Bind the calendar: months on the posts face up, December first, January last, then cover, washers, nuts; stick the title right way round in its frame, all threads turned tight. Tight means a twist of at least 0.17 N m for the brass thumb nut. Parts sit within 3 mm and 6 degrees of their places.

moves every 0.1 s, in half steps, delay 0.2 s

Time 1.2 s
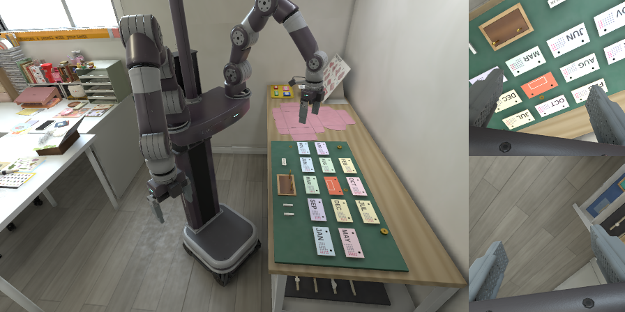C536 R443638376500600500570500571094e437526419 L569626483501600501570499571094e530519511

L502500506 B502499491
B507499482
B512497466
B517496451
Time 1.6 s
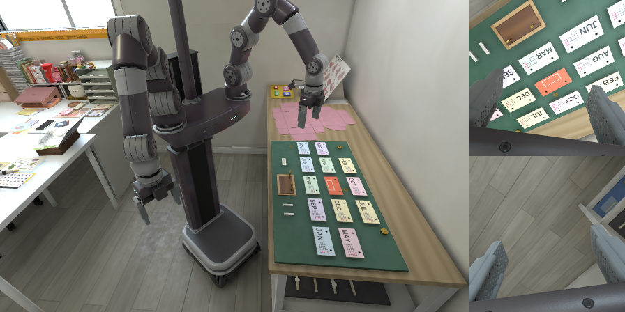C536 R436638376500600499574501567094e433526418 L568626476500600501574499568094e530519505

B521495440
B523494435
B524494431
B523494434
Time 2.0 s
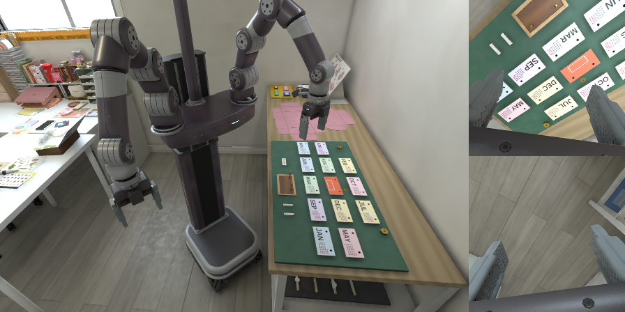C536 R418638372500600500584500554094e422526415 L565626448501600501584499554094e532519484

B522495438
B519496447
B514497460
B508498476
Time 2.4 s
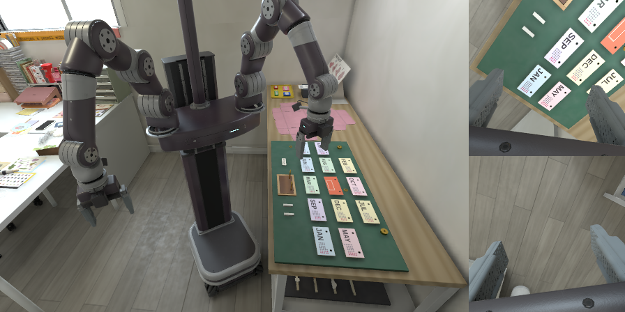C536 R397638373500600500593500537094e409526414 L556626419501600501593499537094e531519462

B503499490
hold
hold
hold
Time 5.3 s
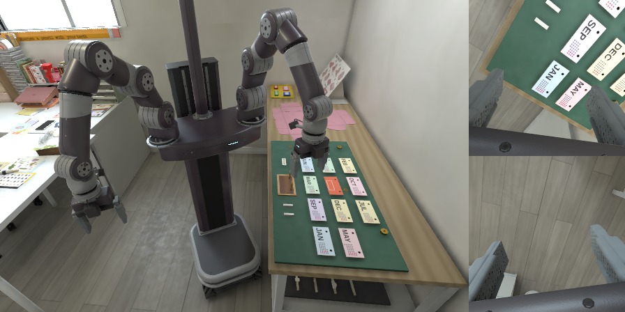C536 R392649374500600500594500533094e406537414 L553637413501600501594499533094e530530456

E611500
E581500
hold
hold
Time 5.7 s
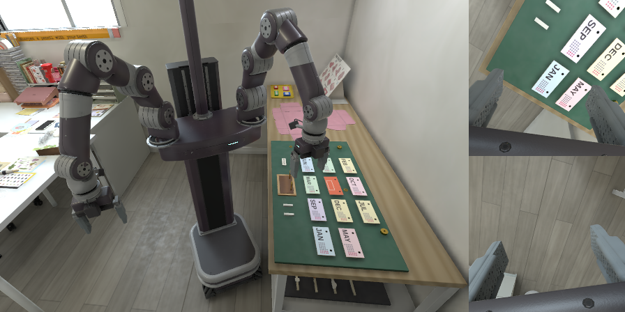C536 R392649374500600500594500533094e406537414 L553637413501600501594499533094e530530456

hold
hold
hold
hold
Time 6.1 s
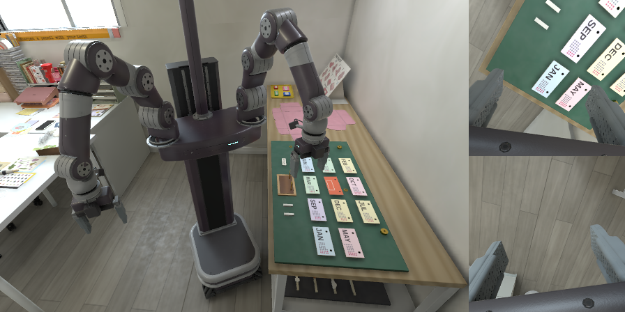C536 R392649374500600500594500533094e406537414 L553637413501600501594499533094e530530456

hold
L499508515500502500478
L498520529500506500500
L499536549500512500500
L498550566500514500500
L497560579500516500500
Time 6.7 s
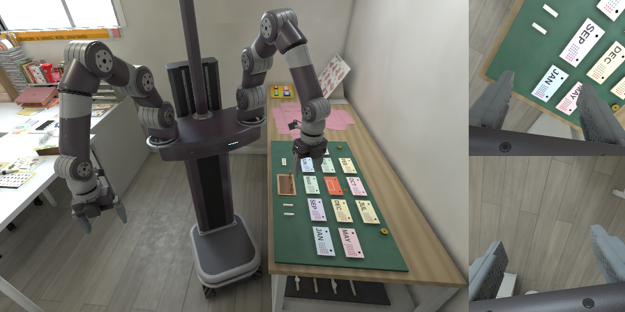C536 R392649373500600500594500533094e406537414 L553642419501600501596499528072e531531457

L496562583500518498500
L496562583500518498500
L496564583500518500500
L496564583500518500500
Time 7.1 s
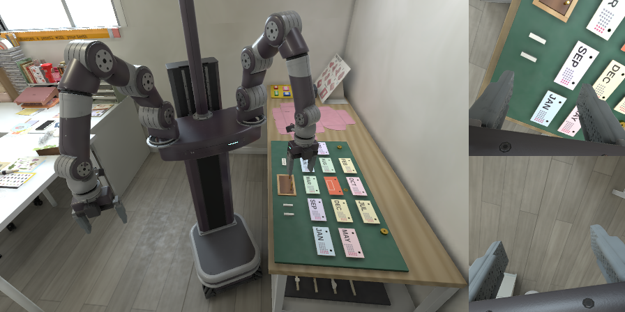C536 R392649374500600500594500533094e406537414 L552656436501600500599499515072e535534458

L496562583502518500500
Re500500498 L496560583502518500500e527548527
L497556577500518500500
L498548566500516498500
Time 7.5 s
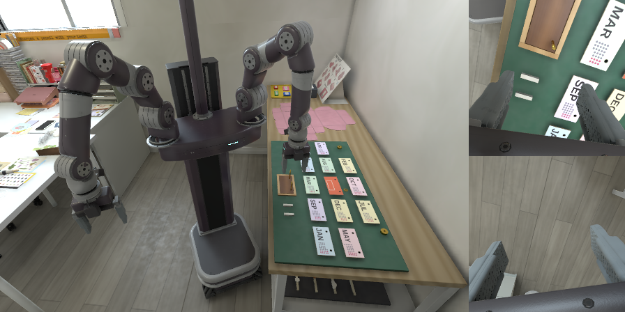C536 R393649373500600500594500533094e406537414 L551670454500600500600500501072e545543460

L499540558500512498500
L498530548502510500500
L502522534502508500500
L503516522
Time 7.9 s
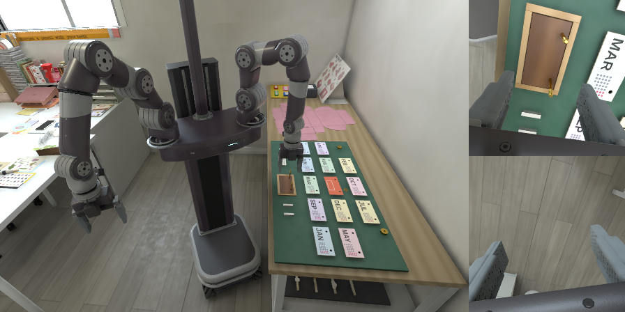C536 R392649374500600500594500533094e406537414 L549680466499600499600500491072e544553471

L503510514502502500500
L502502508
hold
hold
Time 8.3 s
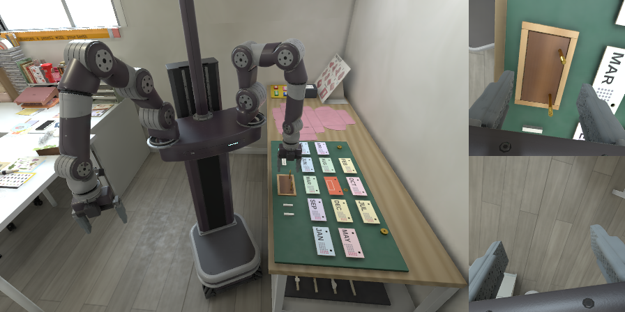C536 R392649374500600500594500533094e406537414 L550682470500600500599500488072e543555474

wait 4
L500498502
hold
hold
L500500502
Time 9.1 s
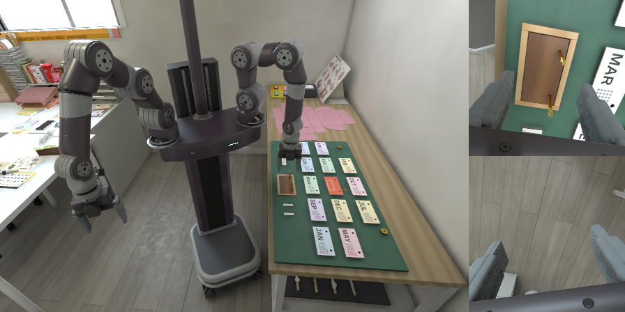C536 R392649374500600500594500533094e406537414 L550682470500600500599500489072e542555474

L502498502
L509494494
L519492483
L539500465
L558508448
L568512438
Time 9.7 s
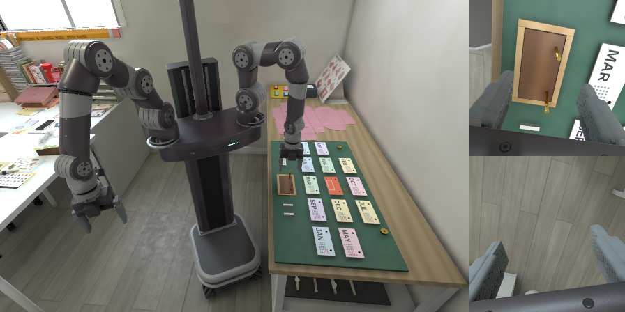C536 R392649374500600500594500533094e406537414 L553681467500600501599500489072e547554470

L570512437498500498500
L560510448
Re500500498 L548508458e549510460
Re500500500 L541508464e547510461
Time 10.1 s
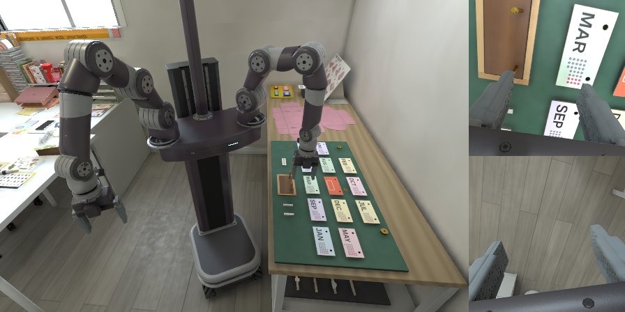C536 R393649373500600500594500533094e406537414 L567684453500600500599500489072e561557458

L538508469
L531508475
L523504476
L521502477
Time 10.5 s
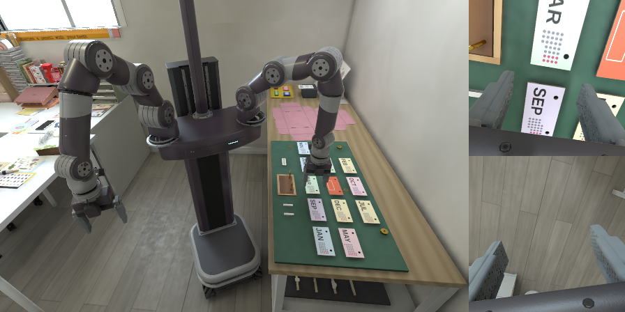C536 R393649374500600500594500533094e406537414 L576686446500600500599500489072e568560451

L524504478498500500500
L524504478
L536506467
L555512451
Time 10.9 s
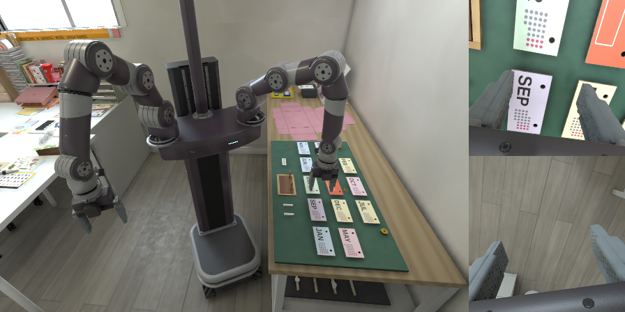C536 R392649374500600500594500533094e406537414 L581687441500600500599500489072e570562450

L560514446
L553512451498498498500
L539508465
L526504478
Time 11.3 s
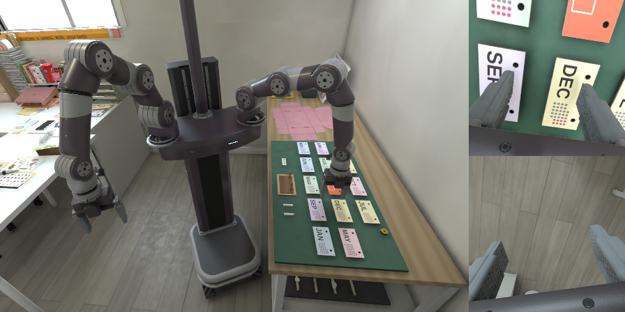C536 R393649373500600500594500533094e406537414 L593690430500600501599500489072e572569446

L512500491
L503498497
hold
hold
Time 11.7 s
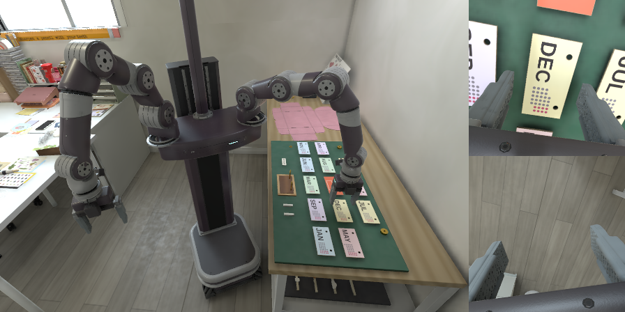C536 R393649374500600500594500533094e406537414 L598691426501600500599499490072e572572445

L498502502
L502516498
L503530495
L503536495
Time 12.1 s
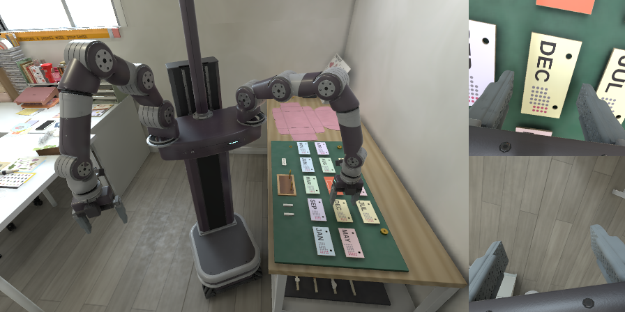C536 R392649374500600500594500533094e406537414 L598693425501600500599499490072e573573445

L502536498
L500524500
L500508500500500500486
hold
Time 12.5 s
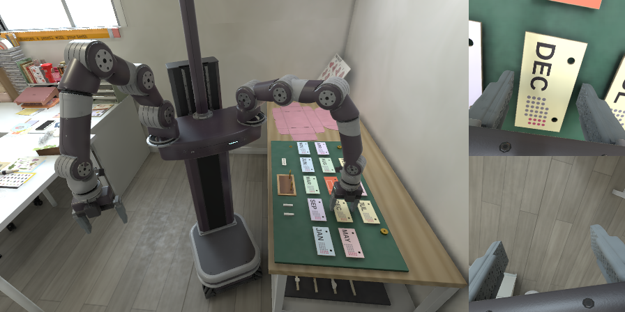C536 R393649374500600500594500533094e406537414 L599701424501600500599499490072e574580444

L498498500
hold
L500498500
hold
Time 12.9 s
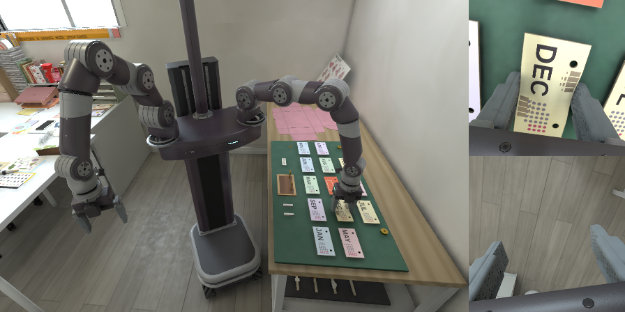C536 R393649374500600500594500533094e406537414 L598701424500600500599500490058e574581444

L498496502
L497482503
L492466508
L469456527
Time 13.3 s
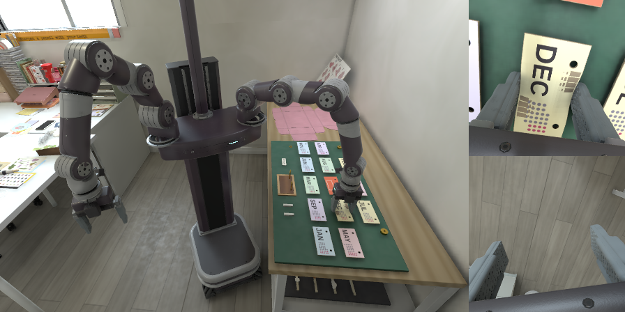C536 R393649374500600500594500533094e406537414 L598699424501600500599499490058e573579444

L445454547
L430462561
L423470568
L418474572
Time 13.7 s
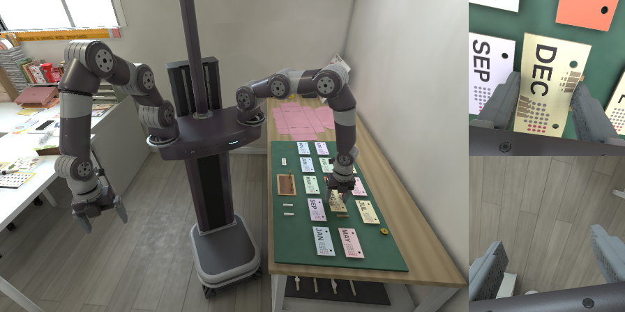C536 R392649374500600500594500533094e406537414 L588690433501600499599499490058e570567447

L418476574
L420478573
L418482574
L416492572
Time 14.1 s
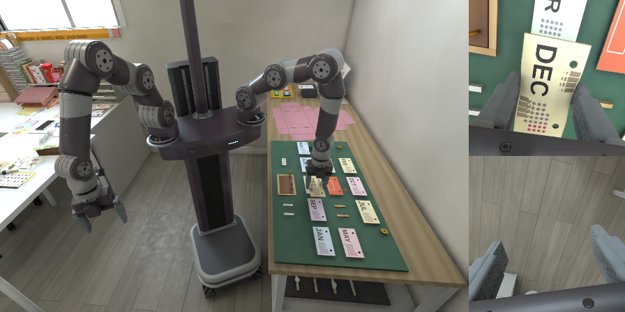C536 R392649374500600500594500533094e406537414 L571685448501600499599499490058e567558452

L418498572502500502500
L428504563
Re500500498 L442508552e503526514
Re499500496 L463516535e502528510
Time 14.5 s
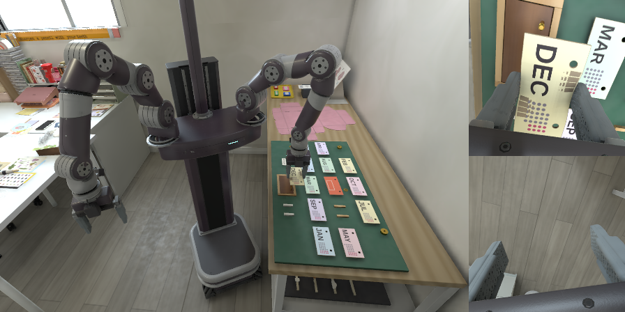C536 R392649374500600500594500533094e406537414 L553684463500600499599500490058e568559455

L483518516
L495512505
L500504502
hold
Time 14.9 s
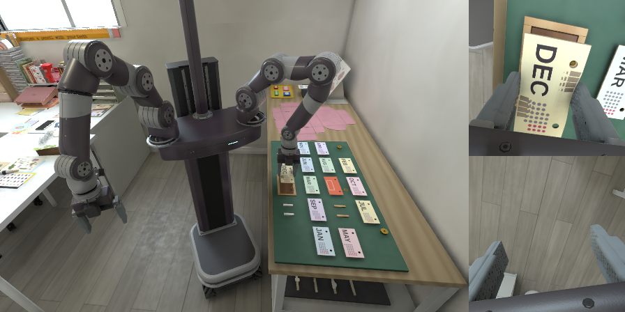C536 R392649374500600500594500533094e406536414 L548687467500600499599500490058e569564456

hold
L500502500
L502506498
L502510498
L500514500
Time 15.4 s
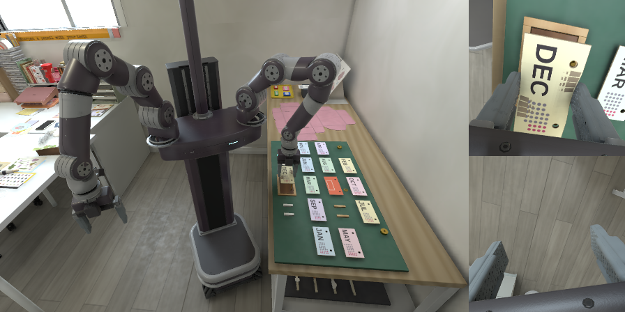C536 R392649374500600500594500533094e406536414 L548688467500600500599500490058e569565456

L500522502
L500530502
L500538502
L498538502
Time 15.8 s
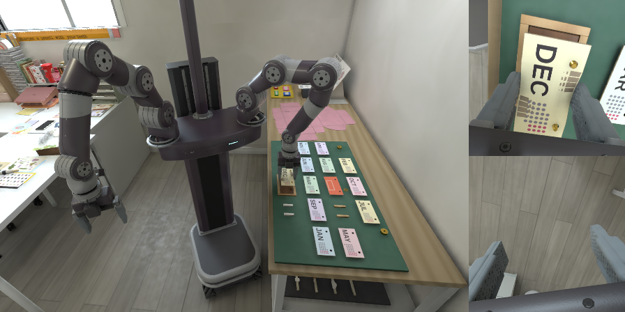C536 R392649374500600500594500533094e406536414 L549692467500600500599500490058e571571455

L498528502
L500516502500502498514
L500508500
L498502500500500500500
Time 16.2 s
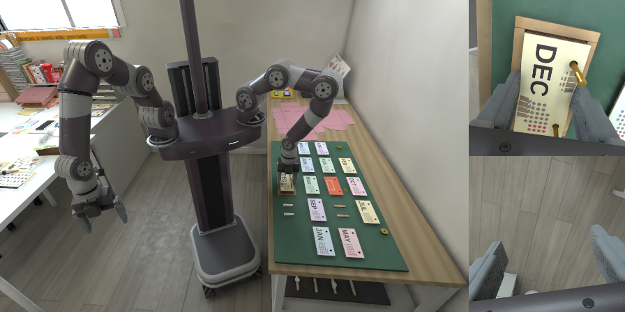C536 R393649374500600500594500533094e406536414 L549700467500600500599500490058e572578454

hold
hold
hold
L500484502
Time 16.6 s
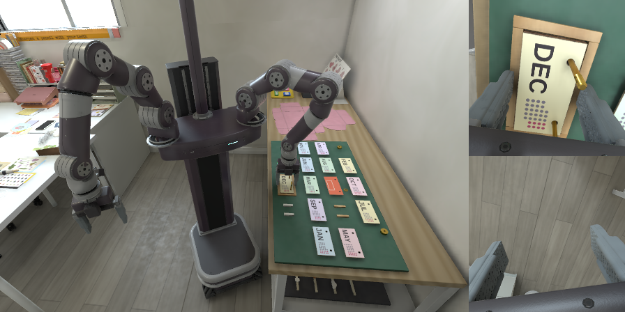C536 R392649374500600500594500533094e406536414 L549700467500600500599500489072e572578454

L500464502
L499434504
L503416512
L518438543
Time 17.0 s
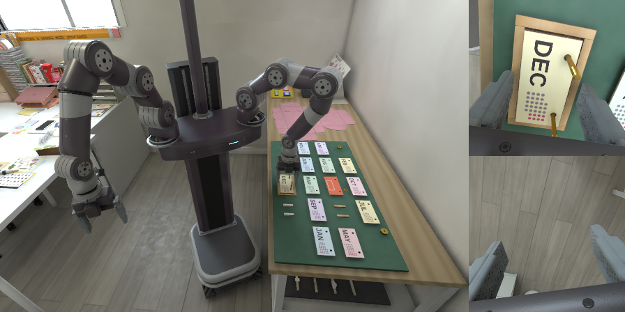C536 R393649373500600500594500533094e406536414 L549692467500600500599500489072e570569455

L536470580
L547490598
L549498602
L547502600
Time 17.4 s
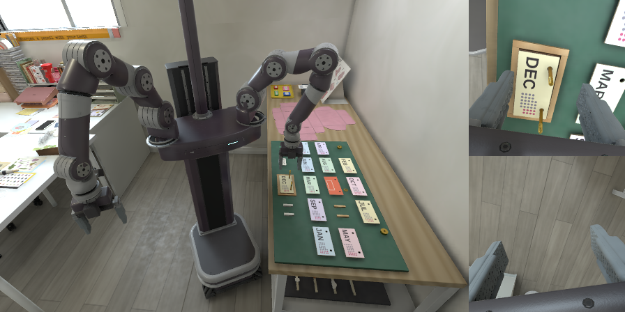C536 R392649374500600500594500533094e406536414 L556684481500600499599500489072e574559479

L547506600
L545510601
L545514599
L547514598
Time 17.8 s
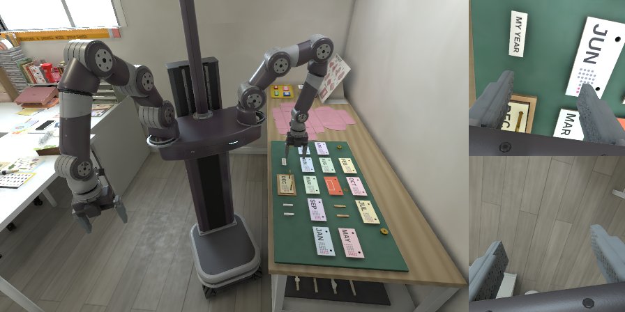C536 R392649374500600500594500533094e406537414 L566685502500600499599500489072e574558505

L546514594
L539512582
L533510564
Re500500502 L529508557e504512538
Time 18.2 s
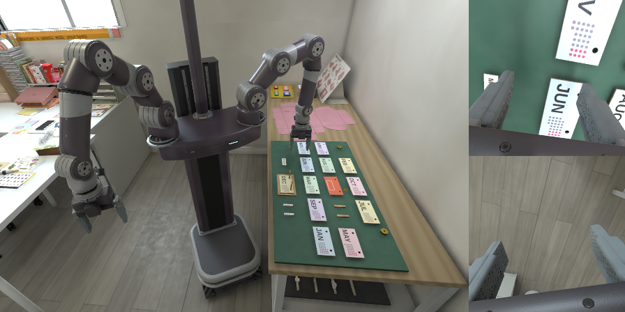C536 R393649374500600500594500533094e406537414 L576689521500600499599500489072e572561521

L526506552
L523506546
L519506541
L517504537
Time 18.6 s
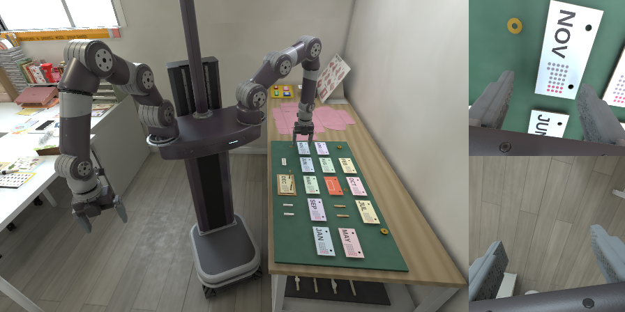C536 R393649374500600500594500533094e406537414 L582691533500600500599500489072e572564528

L513502532
L509502523
L505500511
hold
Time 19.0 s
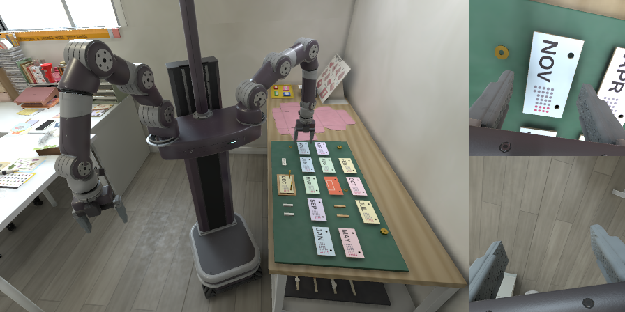C536 R393649374500600500594500533094e406537414 L585692540500600500599500489072e571566531

hold
hold
hold
hold
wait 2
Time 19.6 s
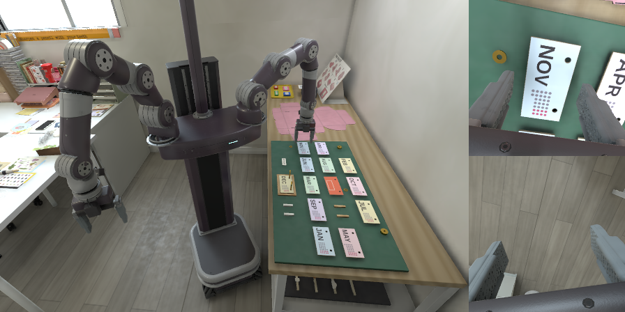C536 R393649374500600500594500533094e406537414 L585692540500600500599500489072e571566531

L500514492
L503530485
L501538487
L501536494
L500522498
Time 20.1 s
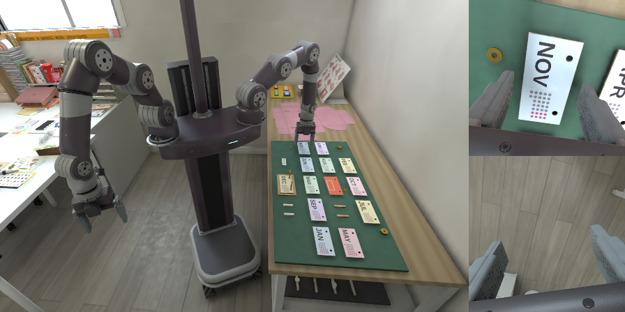C536 R393649374500600500594500533094e406537414 L585697538500600500599500489072e573572531

L500508498500498500486
hold
L500498498
L500498498500502498497
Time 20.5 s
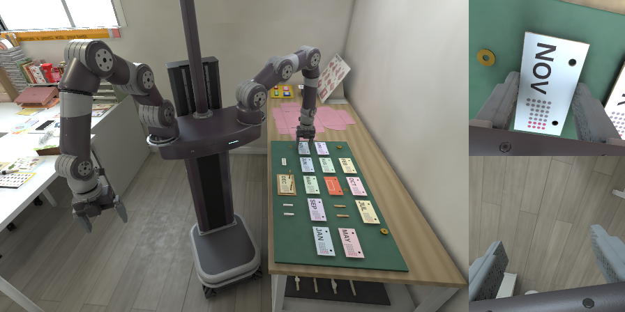C536 R393649374500600500594500533094e406537414 L586701537500600500599500490058e574575531

hold
L498498500500500500500
L498496498
L497482497
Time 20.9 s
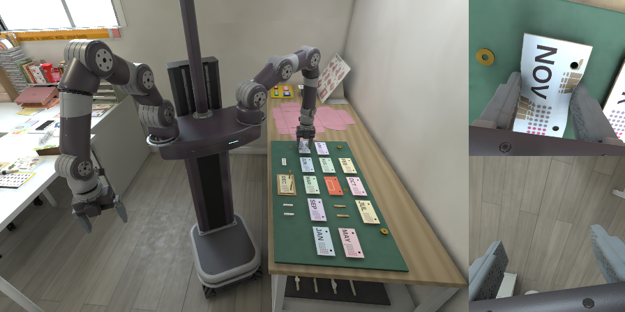C536 R393649374500600500594500533094e406537414 L586701537500600500599500489056e574574531

L494466491
L482458467500500500503
Re500500498 L470458437e486456456
L459466419
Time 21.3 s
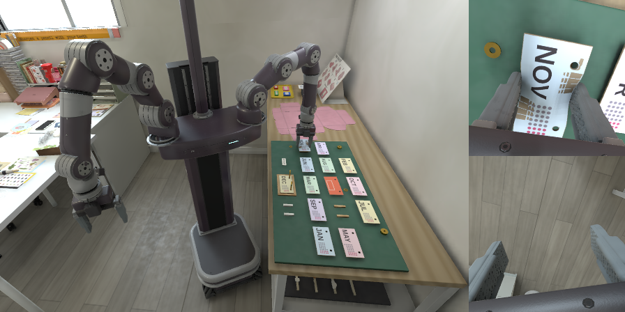C536 R393649374500600499594501533094e406537414 L584695534500600500599500489057e573568528

L453470410498500500497
L452474406
L452478404
L450480403
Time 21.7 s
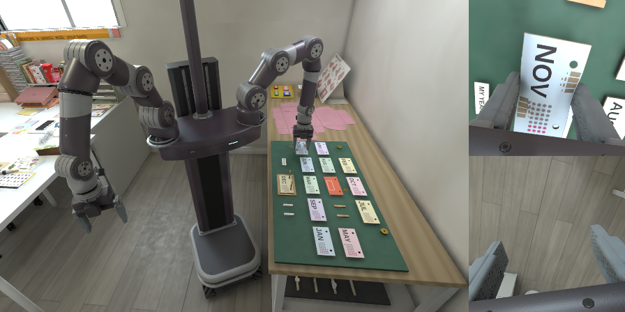C536 R392649374500600500594501533094e406536414 L574688515501600500599499489056e571561515

L447480401
L447484399
L449490399
L447496399496500501503
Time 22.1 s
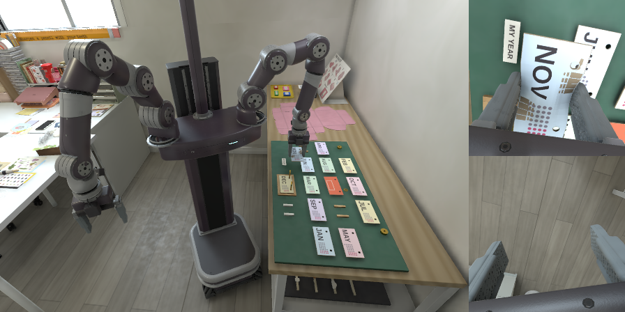C536 R393649374500600499594501533094e406536414 L563684494501600500599499490056e572557495

L447500401
L453502408498500500497
L458506423
L470514449496500501500
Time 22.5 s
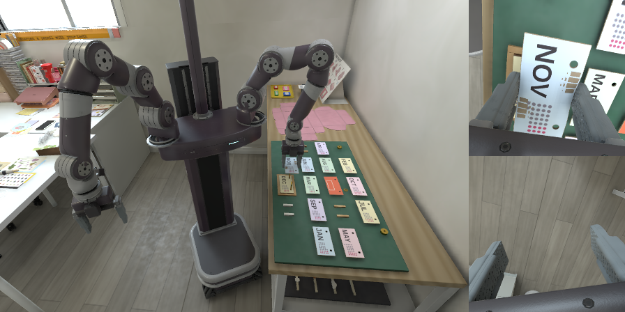C536 R393649374500600500594501533094e406536414 L552683473501600500599499490056e567558468

L487520476
L497514495
Le421490550
Re500500500 L500500502e315490615
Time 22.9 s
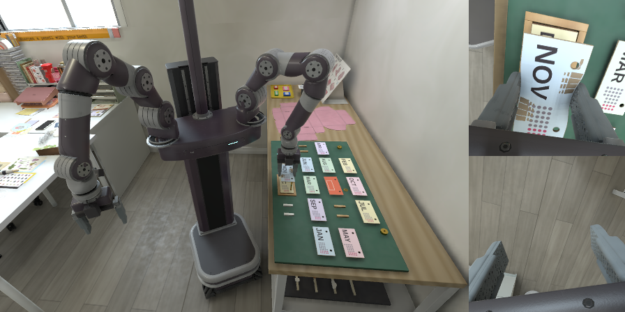C536 R392649374500600500594500533094e406536414 L548686466500600499599500490056e564562458

Le350494591
L498496500e388500568
Le397506562
Le395506562
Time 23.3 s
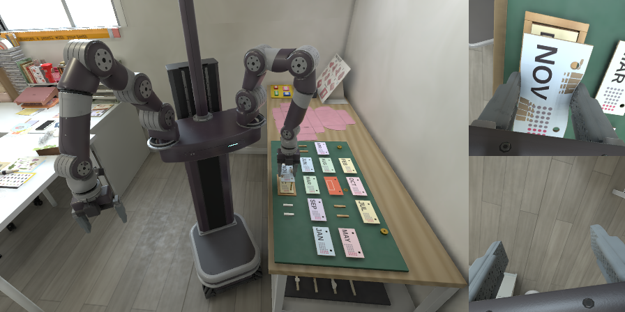C536 R392649374500600500594500533094e406536414 L548686466500600498599499490056e554560464

hold
hold
hold
hold
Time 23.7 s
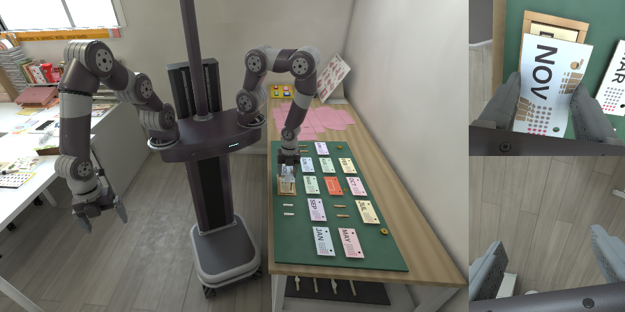C536 R393649374500600500594500533094e406537414 L548687466500600498599500490056e554560464

L502508502502500500500
L503518503
L503518503
L500518502
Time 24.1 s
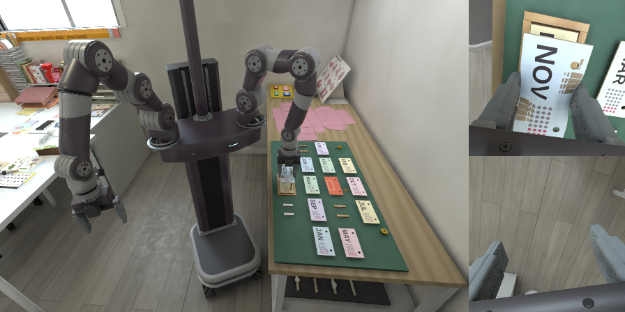C536 R392649374500600500594500533094e406537414 L548689466500600499599500490056e555562463

L500530502500500500500
L498540502
L500536502
L500526502500500500516
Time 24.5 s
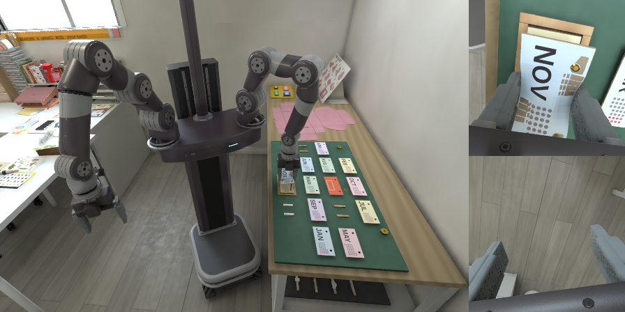C536 R392649374500600500594500533094e406537414 L549696466500600500599500490056e558569462

L498512502
L498502500
hold
hold
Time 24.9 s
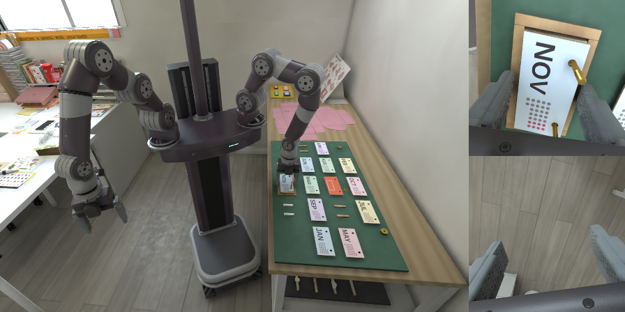C536 R393649374500600500594500533094e406537414 L548699466500600500599500490072e559573461

hold
hold
L500500502
L501500504
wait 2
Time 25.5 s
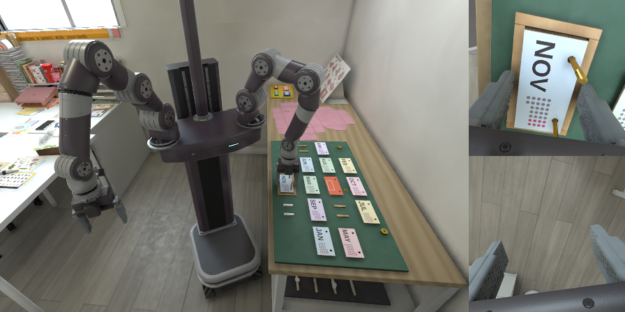C536 R392649374500600500594500533094e406537414 L549699467500600500599500490072e559573461

hold
L500484502
L500464502
L500436502
L508420500
